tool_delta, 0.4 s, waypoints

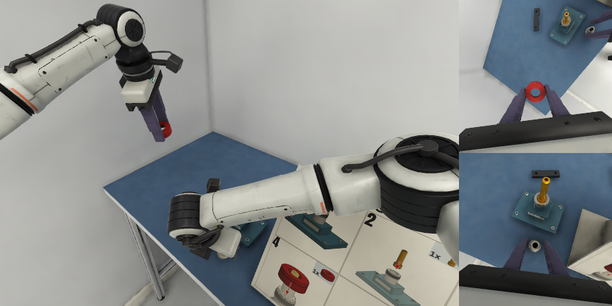R -15 502 335, 19 90 39, 90 0 -43, 44. L -184 265 528, 3 95 32, -1 32 -95, 49. Base. Camera 1392, 0 54 84, 100 0 0

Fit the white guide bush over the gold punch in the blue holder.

R498500504500500500501 L500500500500500500490 B500500500
